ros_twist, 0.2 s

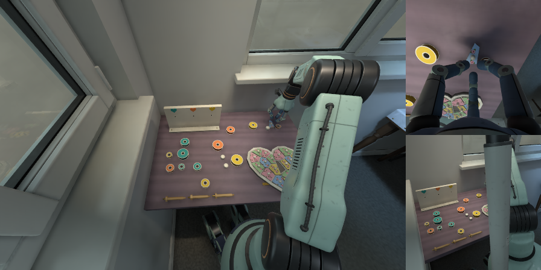R 427 -408 69, 1 0 -100, -67 -74 0, 17, tips 0 -17 147, 14 8 146, -14 8 146. Base. Camera 53 184 632, 57 -21 -79, -35 -94 0

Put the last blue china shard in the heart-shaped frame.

twist: {linear: {x: 0.011, y: 0.001, z: -0.085}, angular: {x: 0.00, y: 0.00, z: 0.00}}
gripper: {position: 0.017}
thumb: {thumb_x: 0.000, thumb_y: 0.000, thumb_z: 0.000}
index: {index_x: 0.000, index_y: 0.000, index_z: 0.000}
middle: {middle_x: 0.000, middle_y: 0.000, middle_z: 0.000}
cmd_vel: {linear: {x: 0.000, y: 0.000}, angular: {z: 0.00}}
